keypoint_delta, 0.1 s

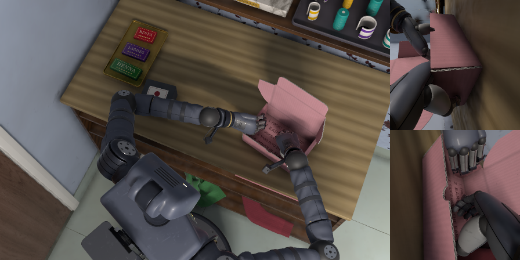R 261 1732 637, 19 98 9, -29 -3 96, 66, tips 13 1 124, 21 83 125, 4 80 125, -12 81 121, -28 83 110. L 161 1719 748, 51 66 55, -79 10 61, 4, tips 11 -38 122, 20 -55 124, 4 -58 124, -12 -60 121, -28 -61 109. Base. Camera 1749, -4 92 38, 100 4 0

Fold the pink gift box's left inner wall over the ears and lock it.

R504523503493499507503503478t508511501i501505501m500499500r500500500l501500500 L501530501508496501500497506t508471486i500513494m500505498r500502499l501502500 B500500500
